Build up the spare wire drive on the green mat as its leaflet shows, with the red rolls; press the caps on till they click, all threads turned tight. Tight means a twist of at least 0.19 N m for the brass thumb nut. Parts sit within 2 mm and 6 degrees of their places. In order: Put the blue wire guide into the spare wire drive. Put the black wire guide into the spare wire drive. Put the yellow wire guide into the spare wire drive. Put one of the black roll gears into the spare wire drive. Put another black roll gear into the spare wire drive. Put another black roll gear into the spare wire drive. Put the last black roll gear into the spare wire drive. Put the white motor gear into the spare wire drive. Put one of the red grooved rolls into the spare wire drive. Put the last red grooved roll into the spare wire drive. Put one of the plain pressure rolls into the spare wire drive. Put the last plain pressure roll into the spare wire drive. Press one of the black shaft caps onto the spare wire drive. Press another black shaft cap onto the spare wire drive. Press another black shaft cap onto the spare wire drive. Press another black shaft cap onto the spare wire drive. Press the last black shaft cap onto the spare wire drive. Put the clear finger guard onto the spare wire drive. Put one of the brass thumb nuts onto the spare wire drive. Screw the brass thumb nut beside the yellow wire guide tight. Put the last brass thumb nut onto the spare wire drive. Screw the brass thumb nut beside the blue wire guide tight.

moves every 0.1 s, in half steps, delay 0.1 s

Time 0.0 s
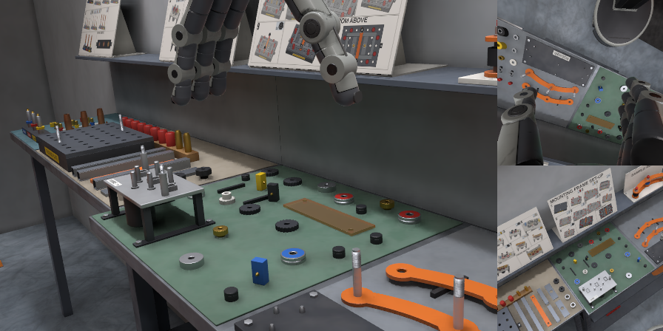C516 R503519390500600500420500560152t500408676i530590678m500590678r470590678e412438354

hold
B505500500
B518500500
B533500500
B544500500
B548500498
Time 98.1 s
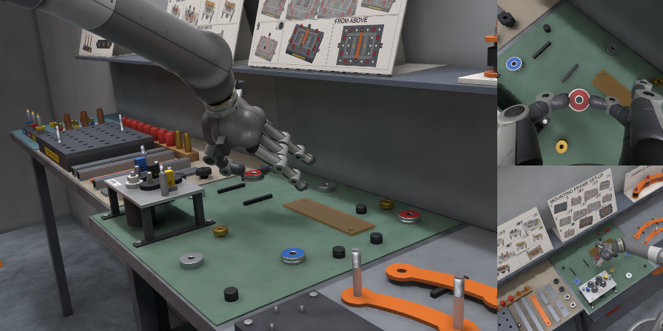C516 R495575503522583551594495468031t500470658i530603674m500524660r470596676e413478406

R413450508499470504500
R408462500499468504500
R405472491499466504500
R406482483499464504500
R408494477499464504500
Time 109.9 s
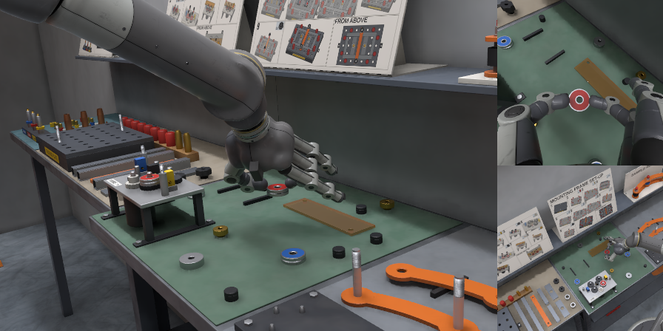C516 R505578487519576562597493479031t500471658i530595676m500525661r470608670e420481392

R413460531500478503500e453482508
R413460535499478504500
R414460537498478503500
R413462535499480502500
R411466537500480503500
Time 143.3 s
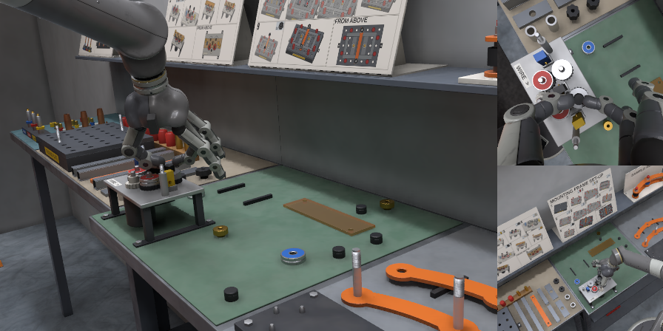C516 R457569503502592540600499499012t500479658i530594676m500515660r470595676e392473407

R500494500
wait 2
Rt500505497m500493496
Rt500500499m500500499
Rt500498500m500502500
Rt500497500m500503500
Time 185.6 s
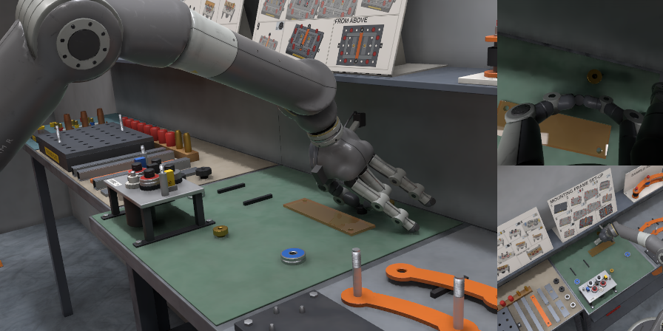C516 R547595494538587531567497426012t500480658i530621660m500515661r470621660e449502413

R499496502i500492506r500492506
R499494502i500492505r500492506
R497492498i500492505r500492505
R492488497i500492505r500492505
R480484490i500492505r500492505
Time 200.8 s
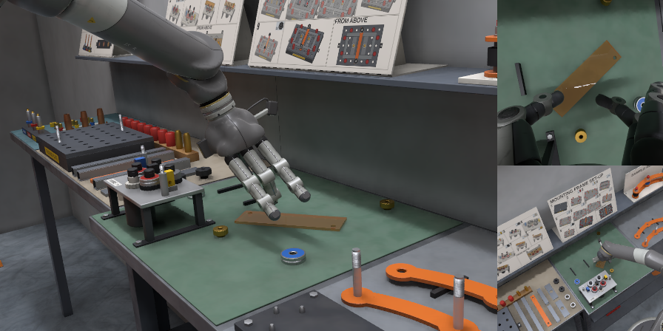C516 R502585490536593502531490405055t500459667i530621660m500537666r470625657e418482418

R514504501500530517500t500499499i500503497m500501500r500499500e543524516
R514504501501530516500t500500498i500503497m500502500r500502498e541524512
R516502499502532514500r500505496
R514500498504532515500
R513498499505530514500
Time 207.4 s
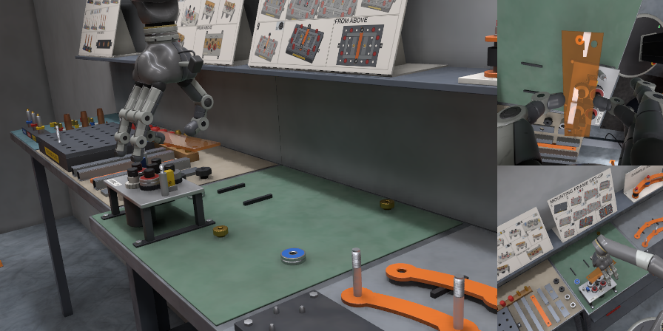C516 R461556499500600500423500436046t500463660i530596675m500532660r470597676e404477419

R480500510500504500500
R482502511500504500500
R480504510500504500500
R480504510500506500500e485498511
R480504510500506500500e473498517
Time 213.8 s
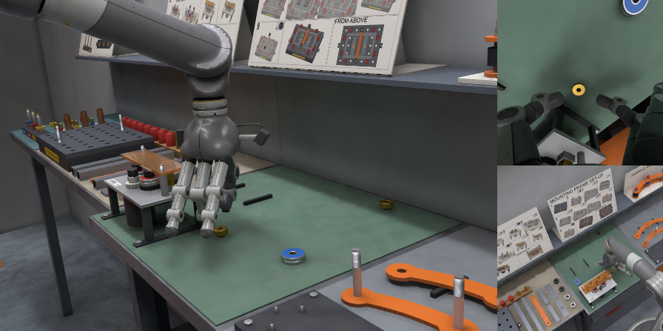C516 R480587479497600495469494405054t500460663i530624657m500538664r470624657e400483439

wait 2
R497500500t500508496m500491496
R498504499t500502499m500496499
R500510500t500507498i500496503m500489497r500497502
R501514498t500504497i500500499m500499498r500500499
R501518498t500506497i500501499r500501499
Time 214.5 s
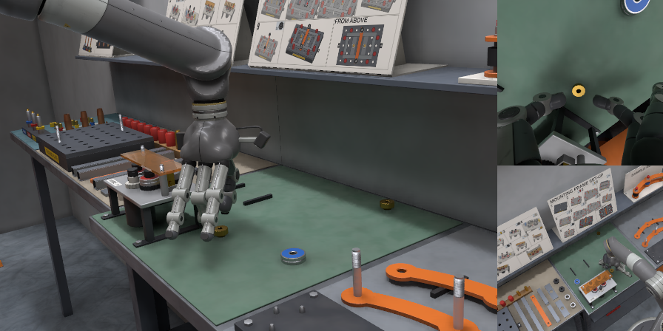C516 R480589479498600495469494405041t500466660i530622659m500530662r470622659e400483439

R501522498t500500499m500498499
R500522500t500502500
R498518499t500506499i500498502m500492497r500498502
R498510499t500511496i500493506m500486494r500493506
R500506500t500501499i500500501m500497499r500499500
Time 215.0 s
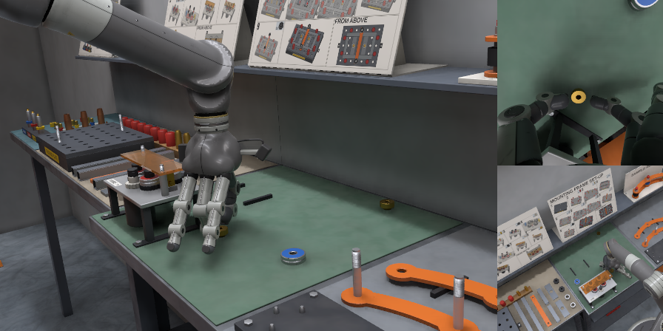C516 R480594479498600495469494405030t500471657i530624658m500525659r470624658e402484441

Rt500498501i500502498m500505502r500502498
Rm500508504
Rt500497502
Rt500498501
Rt500498501
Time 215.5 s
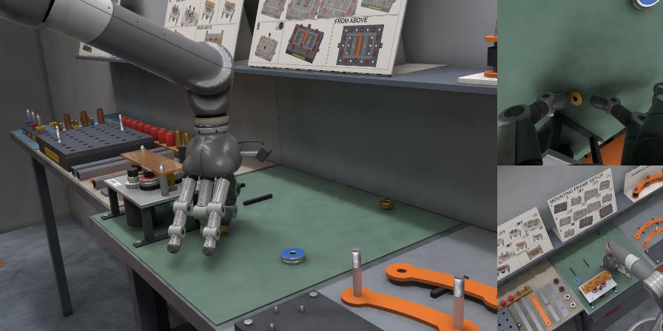C516 R480594479498600495469494405032t500471658i530624657m500527660r470625657e402484442

hold
hold
hold
hold
Rt500501500
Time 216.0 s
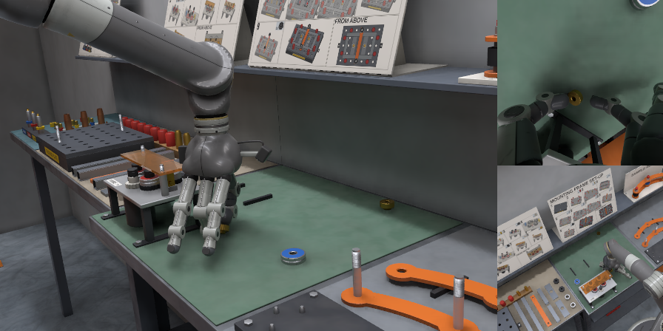C516 R480594479498600495469494405034t500469659i530624657m500527660r470625657e402484442

Rt500506500m500495500
Rt500506499
Rm500495500
Rt500504500m500495500
Rt500503500m500495500
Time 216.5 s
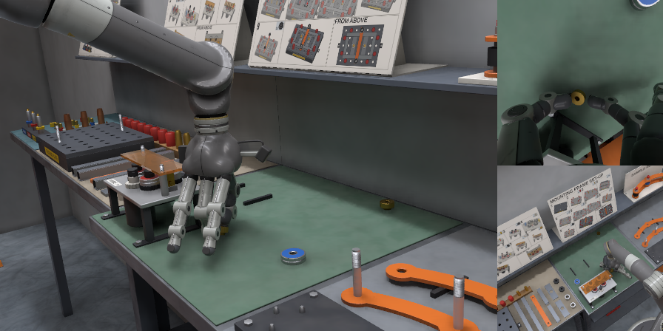C516 R480594479498600495469494405024t500474658i530624657m500522660r470625657e402484441

Rm500495500
Rt500503500m500495500
Rt500504500m500499500
Rt500504500
Rt500501499i500500501m500496498r500499501
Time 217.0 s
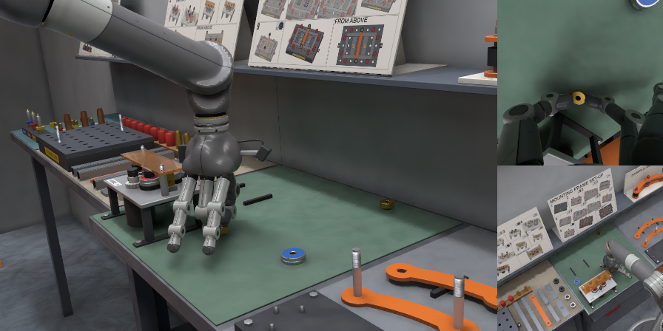C516 R480594479498600495469495405017t500477658i530624657m500518661r470625657e402484441

Rt500503498i500495505m500490495r500494505
Rt500506497i500493506m500486493r500493506
Rt500505498i500491508m500489495r500492506
R499502502t500505498i500492506m500491496r500492506
R500500503t500501500i500493505m500496499r500492506
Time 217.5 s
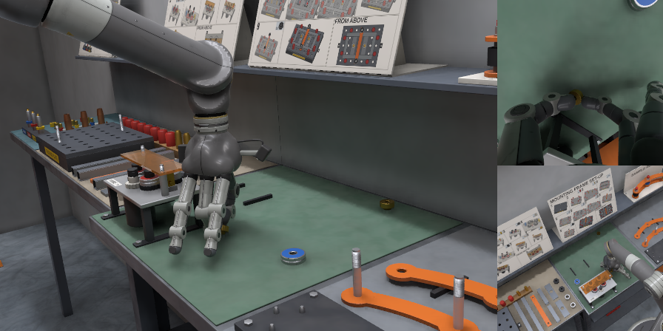C516 R480594479498600495469494405008t500480656i530617663m500512657r470617663e402484441

R499498502t500500501i500497502m500499501r500493505
R500494500500498500500i500498501r500496503
R500486500t500502500m500498500r500499500
R499474502500496500500t500503500m500497500r500502499
R496458502500492500500t500503499i500499501m500496499r500501499
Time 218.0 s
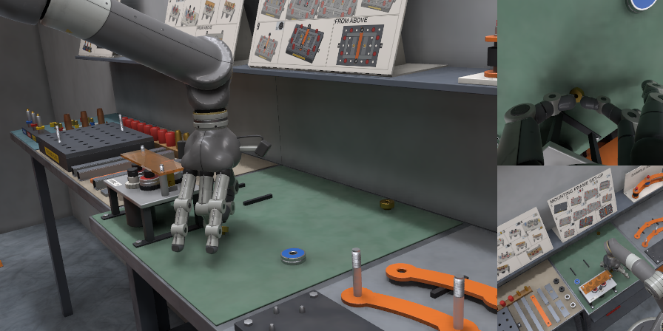C516 R480591479498600495470494405005t500481657i530611667m500510658r470610668e401483440

R494442501500486500500t500505501i500513490m500498502r500514489
R490426503500478500500
R486426505500474500500t500504501m500499502
R489456502t500504501r500505496
R496488502499496502500t500504500
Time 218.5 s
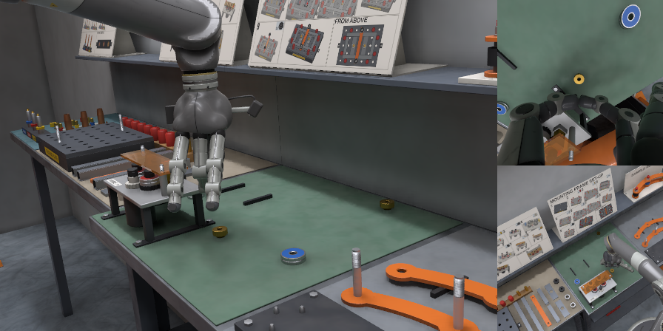C516 R477574480500600495487495401000t500486658i530624658m500507660r470623658e397479433

Rt500502500m500499500
Rt500501499i500497502m500496498r500496504
Rt500501499i500495504r500493506
R500502500t500500499m500497498 B500500500
R503508500500498500500t500494500i500500501m500506499r500498501
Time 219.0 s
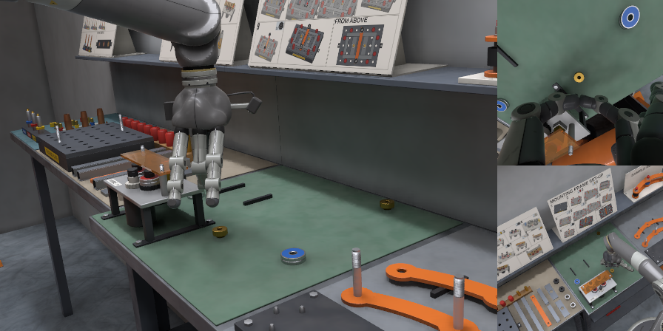C516 R477574480499600495487494401000t500487658i530621660m500507660r470620661e397479433

R504520498500496500500t500487500i500504497m500516500r500504496
R506534499500494500500t500485500i500505496m500519500r500506495
R508542499498492499500t500488500
R510544497498492499500
R510538497501494498500
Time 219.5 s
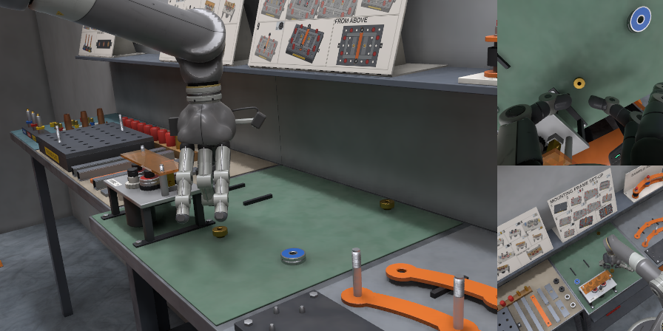C516 R479582479499600494493494400029t500473658i530625657m500525660r470624657e399481435

R506526499501496498500
R501514498
hold
hold
hold
hold
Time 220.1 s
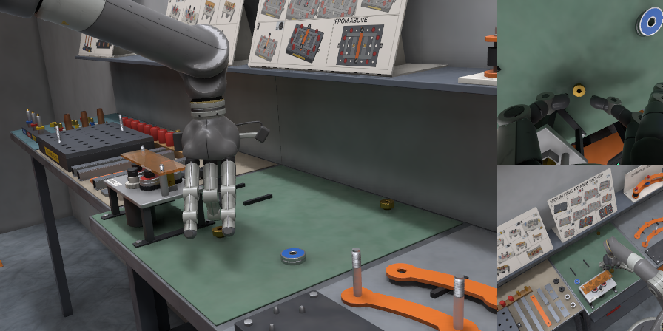C516 R480587479500600494495494400033t500471658i530625657m500527660r470625657e400482437

hold
R498506499
R498514499
R498526499
R498532499
R500526497
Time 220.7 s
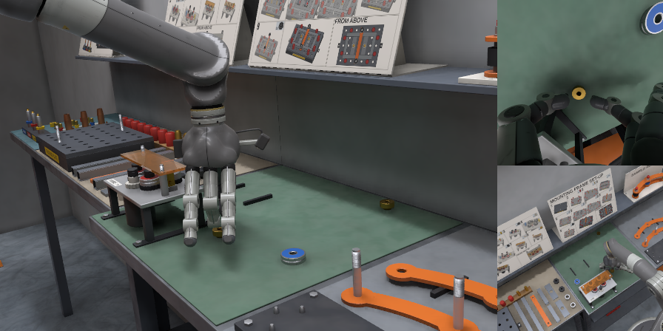C516 R480592479500600494495494400033t500471658i530625657m500527660r470625657e401482438

R500516497502500501500
R500508500
R500504500
hold
hold
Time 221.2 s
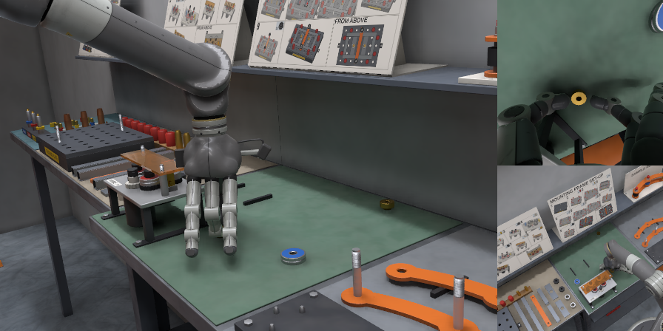C516 R480595478499600494495494400033t500471658i530625657m500527660r470625657e402483440

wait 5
Rt500507500m500495500
hold
hold
Rt500499500m500495500
Rm500495500
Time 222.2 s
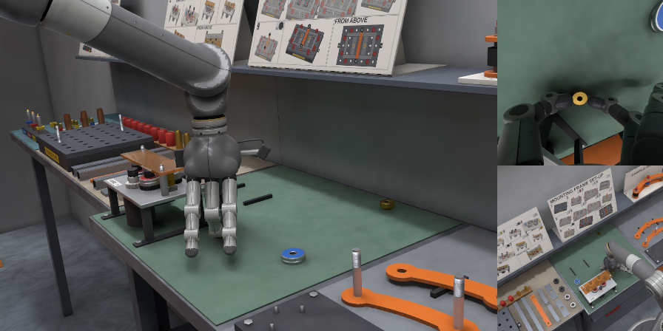C516 R480595478499600495495495400022t500476658i530625657m500522660r470625657e402483440

Rm500495500
R498500499t500500499m500499500
Rt500503498i500498501m500497498r500497502
R500500500i500496503r500494505
Rt500504499i500496504m500496498r500493506
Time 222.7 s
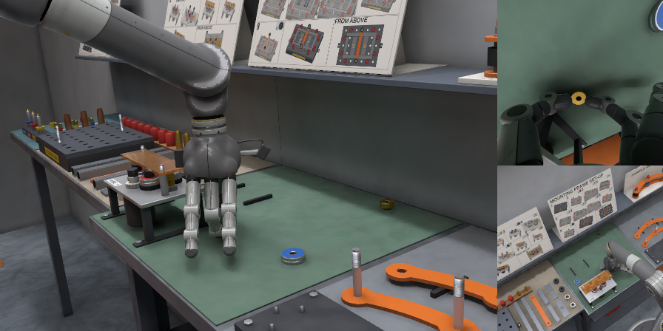C516 R480595478499600495495495400019t500475657i530623658m500518659r470623659e402483439

Rt500504499i500493505
R500498500i500492506m500495498r500493505
R500496500t500505498i500493506m500493497r500494504
R500492500t500506498i500494505r500494504
R500488500i500493504m500491496r500494504
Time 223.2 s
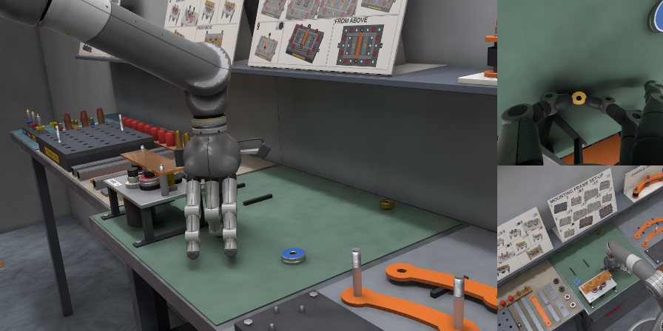C516 R480594478499600495495495400019t500476658i530615665m500518660r470613666e402483439

R500486500t500506498i500498501m500490496r500493504
R499474502500496500500t500507497i500498501m500489495r500493504
R498458503500490500500t500508497i500494504m500488494r500494503
R495442504500484500500i500493504m500487493r500495503
R495428506499478502500t500509496i500494504r500495503
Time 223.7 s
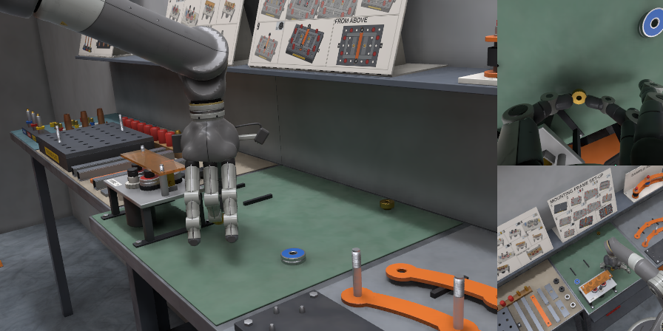C516 R479586479500600495500495400019t500476658i530607670m500518660r470604671e400482437

R494418508499472502500i500495502m500486493r500495503
R494412508500468500500t500510495i500495502m500485492r500495503
R480418508500468500500
R456432510499470502500i500495502r500497502
R436450513499470502500
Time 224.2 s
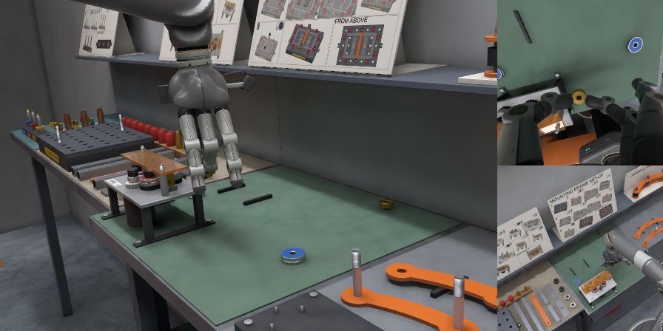C516 R476564480501600495528495404018t500476659i530599674m500518660r470597675e396478429

R427466516498470499500
R431480517500472500500
R444490516499478502500
R462500512499484502500
R478508506499492502500
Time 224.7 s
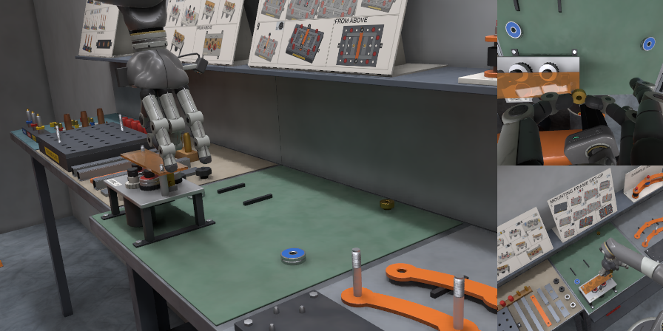C516 R459557485503600495551494414018t500476659i530595676m500518660r470596676e389474418

R489510502499496502500
hold
hold
hold
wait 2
R499502502
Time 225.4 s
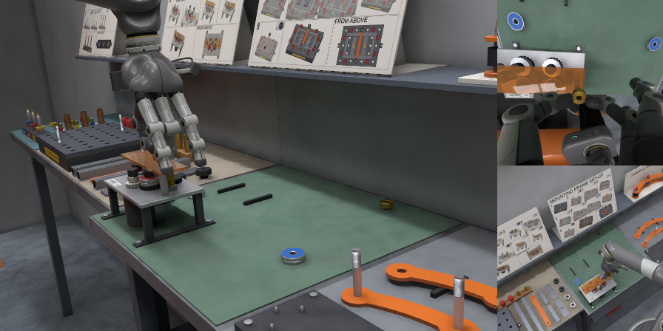C516 R457559485503600494553494416018t500476659i530595676m500518660r470596676e389474417

R499506502
R499510502
R500510500
R500512500
R498512499
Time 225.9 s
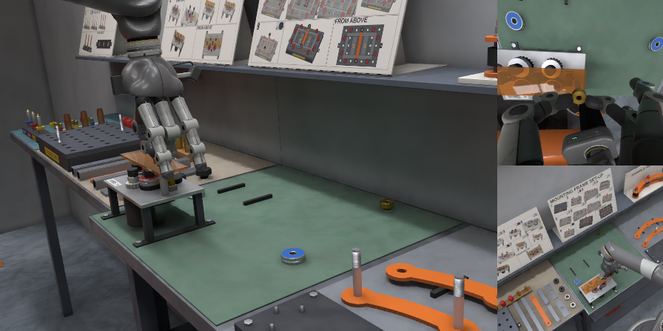C516 R456561485503600495553494416018t500476659i530595676m500518660r470596676e389474418

R500508500
hold
hold
R500504500500514500500t500513493m500480489r500500499
R500504500500534500500t500514492m500478487
R500504500500558500500r500499500
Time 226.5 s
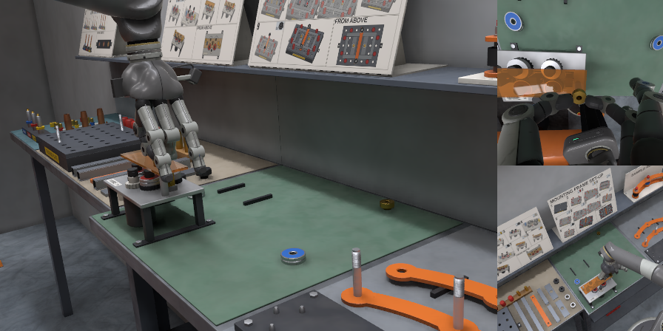C516 R456562486502600495550494413018t500477658i530595676m500518660r470596676e389474418

R500504500500580500500
R500504500500590500500
R500504500500592500500
R500504500499592502500
R500504500499592502500
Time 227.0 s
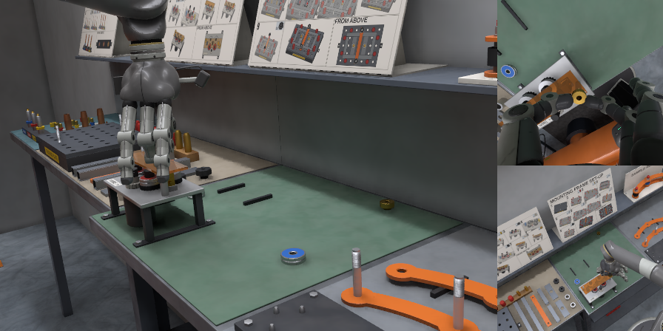C516 R456562486499600495480495402018t500477658i530595676m500518660r470595676e389475419

R500504500498592499500
R500504500498586499500
R500504500500554500500
hold
hold
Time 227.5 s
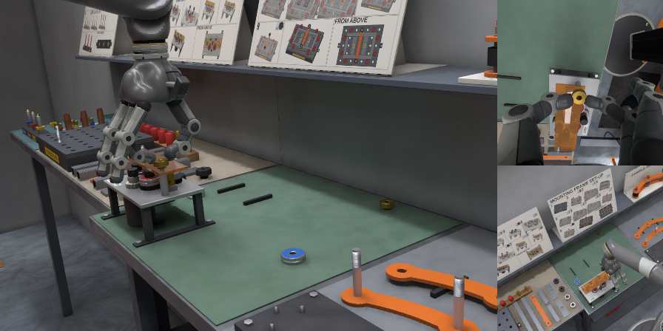C516 R456562486495600497419495442018t500477658i530595676m500518660r470595676e389475420

R501504498499502502500
Rt500514493i500499501m500479488
hold
Rt500510495m500484492
R501504498500498500500t500504498i500500499m500494497
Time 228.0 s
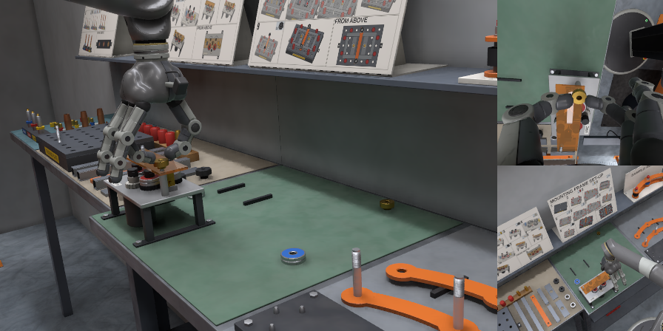C516 R456562486495600497418494443018t500477658i530595676m500518660r470595676e390475420

R501504498500494500500t500499500m500501500
R501504498500492500500t500498500i500501499m500502500
R501504498500484500500t500496500m500503500
R500502500500452500500
R500500500500418500500m500502500
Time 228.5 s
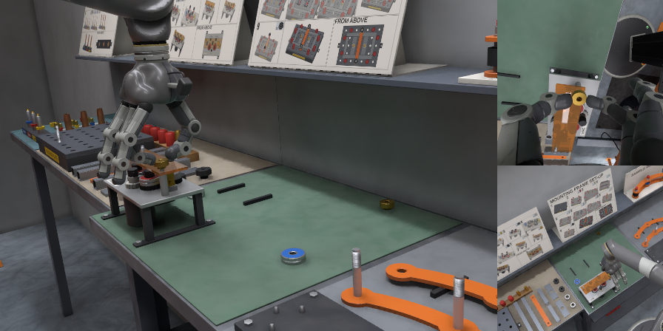C516 R456563486495600497426494434022t500474658i530595675m500520660r470595676e390475420

R500500500500402500500t500501500i500511495m500502500r500512494
R500500500500398500500i500519490r500517491
R502500501500400500500i500517490r500517490
R502498501500400500500i500516489r500516489
R501498498500400500500i500512491r500514489
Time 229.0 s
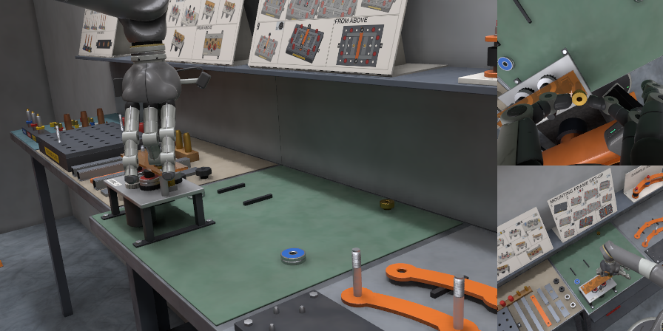C516 R456563486500600494510494401025t500475658i530613666m500523660r470611667e390475420

R500500500500400500500i500509493
R500500500500398500500r500506495
R500500500500400500500i500502498
R500500500500402500500
R502500501500404500500t500501500
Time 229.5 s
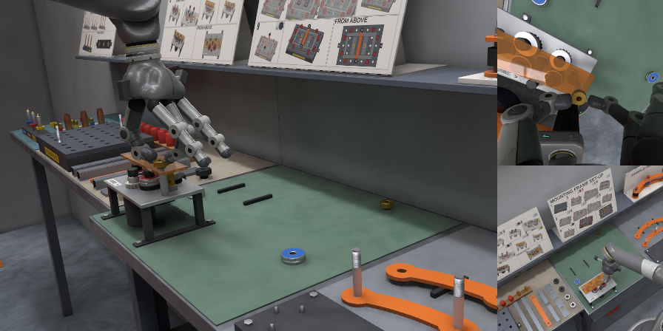C516 R457562486505600497587494452025t500475658i530624658m500523660r470624657e389474416

R500500500500404500500
R500500500500408500500
R500500500500438500500
R502500501502476501500
R500500500
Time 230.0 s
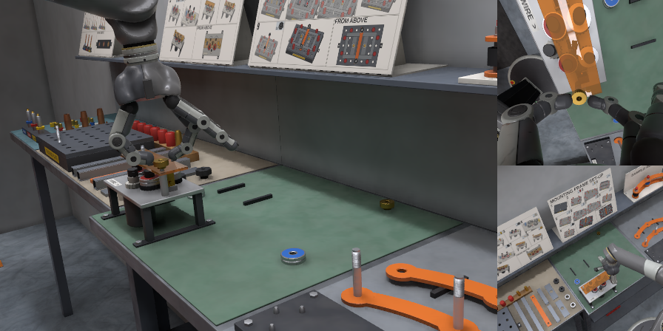C516 R457562486506600501597494524024t500475658i530624657m500523660r470624657e388473413

hold
R500500500500500500500
R500500500500470500500
R500500500500432500500
R500500500500412500500
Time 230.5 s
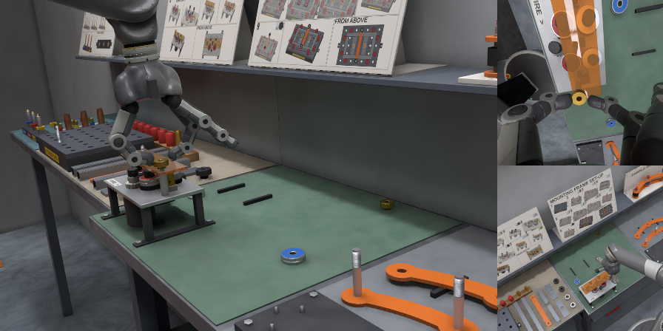C516 R457562486505600502591494540024t500475658i530624657m500523660r470624657e388473413

R499502502500408500500
R499502502500410500500
R500500500500412500500
R500500500500412500500
R499500502500412500500
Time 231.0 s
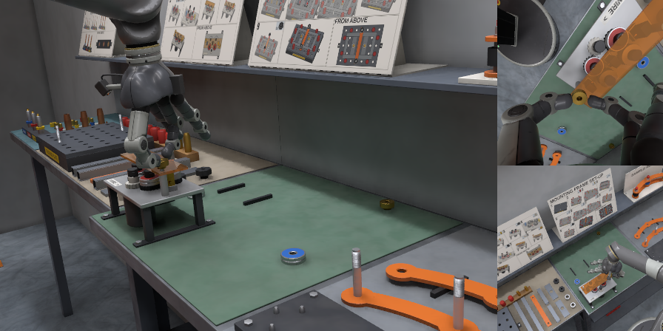C516 R456562486502600505528494596024t500475658i530624657m500523660r470624657e389473412

R499500502500412500500
R500500500500412500500
R500500500500414500500
R500500500500414500500
R499500502500410500500
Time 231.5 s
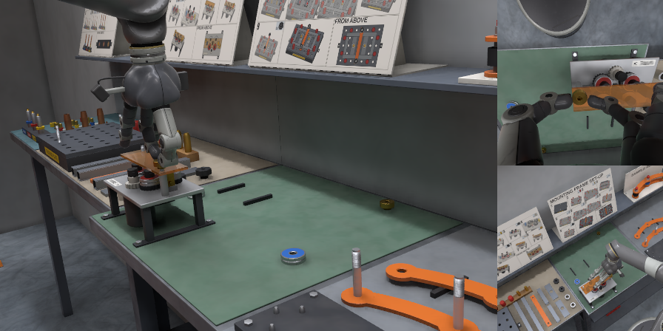C516 R456562486497600505447494585024t500475658i530624657m500523660r470624657e390474414

R498500499500408500500
R498500499500408500500
R500500500500418500500
R500500500500452500500
hold
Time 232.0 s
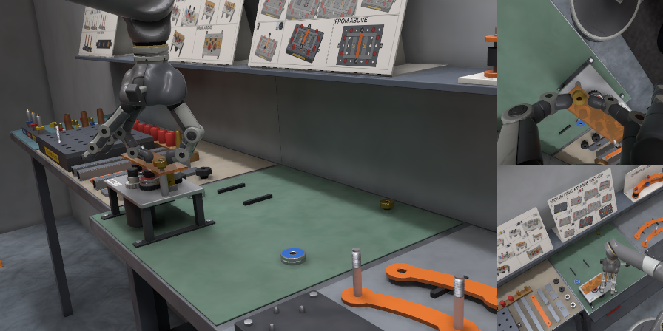C516 R456562486494600502402494520024t500475658i530624657m500523660r470624657e391474416

hold
hold
R500500500500502500500t500505500m500494500
R500500500500506500500
R499500502500508500500t500499500
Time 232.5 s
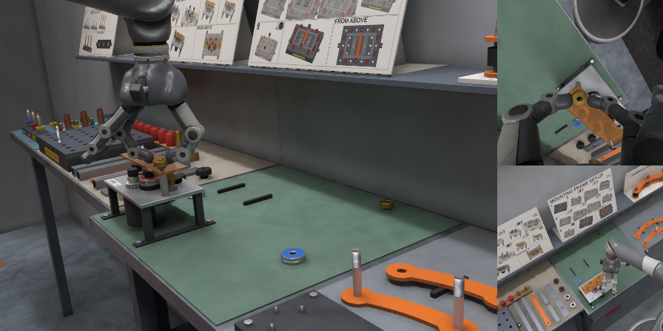C516 R456562486494600502402494519020t500477658i530624657m500520661r470624657e392474416

R499502502500514500500t500502498m500495497
R499502502500546500500i500497503m500494497r500497503
R500502500500578500500t500504498i500495504r500495504
R500500500500590500500i500495504r500494505
R500500500500590500500
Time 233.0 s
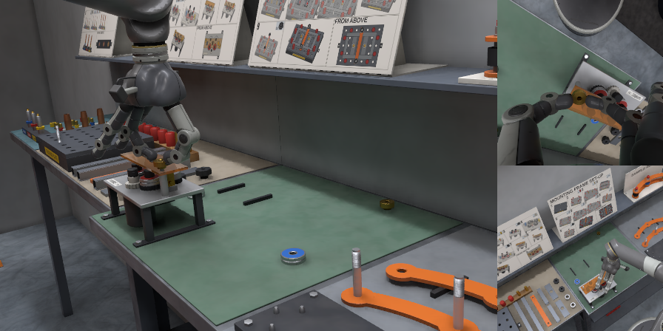C516 R456562486496600504419494559019t500476658i530621661m500519660r470621660e391474415

R500502500500588500500i500498502r500497502
R500502500500588500500
R502502501500588500500
R502502501500588500500
R502502501500590500500i500501499
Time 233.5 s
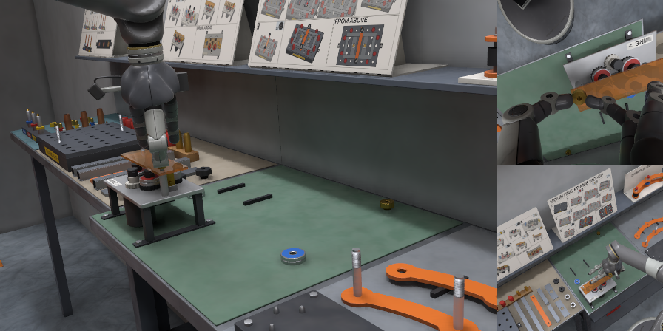C516 R456562486500600506491494599019t500476658i530618663m500519660r470617663e389473413

R500502500500590500500
R500502500500588500500
R502502501500588500500i500499501
R502502501500588500500
R500502500500588500500
